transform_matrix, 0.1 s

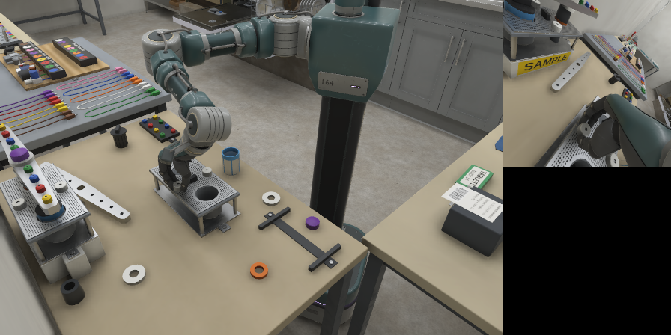R 504 -269 887, -1 0 -100, -20 -98 0, 18, tips 15 30 124, 24 62 125, 6 63 125, -10 43 56, -22 42 51. Base. Camera 1062 175 1458, -73 -33 -60, -40 91 -1
matrix: 0.980 -0.198 -0.010 0.504 -0.198 -0.980 0.000 -0.269 -0.009 0.002 -1.000 0.887; gripper: 0.018; thumb: 0.015 0.030 0.124; index: 0.024 0.062 0.125; middle: 0.006 0.063 0.125; ring: -0.010 0.043 0.056; little: -0.022 0.042 0.051
base: 0.000 0.000 0.000

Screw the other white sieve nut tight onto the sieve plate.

matrix: 0.843 -0.537 -0.014 0.504 -0.538 -0.843 -0.003 -0.270 -0.011 0.010 -1.000 0.887; gripper: 0.003; thumb: 0.016 0.040 0.121; index: 0.023 0.058 0.124; middle: 0.006 0.058 0.123; ring: -0.010 0.043 0.055; little: -0.021 0.042 0.051
base: 0.000 0.000 0.001
